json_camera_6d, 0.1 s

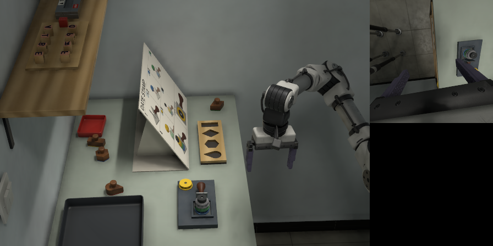R 242 121 1712, -3 84 55, -99 6 -14, 110. Base. Camera 1351, -3 -80 -60
{"arm": {"position": [0.242, 0.121, 1.712], "rotation": [0.151, 0.546, -0.824, -0.988, 0.056, -0.144], "gripper": 0.110}, "base": [0.000, 0.000, 0.000]}

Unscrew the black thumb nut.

{"arm": {"position": [0.194, 0.136, 1.730], "rotation": [0.014, 0.579, -0.815, -0.997, -0.054, -0.056], "gripper": 0.070}, "base": [0.000, 0.000, 0.000]}
